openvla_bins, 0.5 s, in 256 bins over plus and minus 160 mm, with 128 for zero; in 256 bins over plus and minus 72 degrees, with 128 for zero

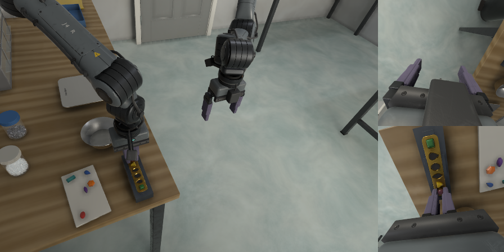R -171 89 719, -12 66 74, -90 25 -36, 13. L 98 -46 773, -12 66 74, -90 24 -36, 94. Camera 654, 12 -66 -74

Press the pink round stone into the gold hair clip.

129 127 127 128 128 128 76 128 128 128 128 128 128 255
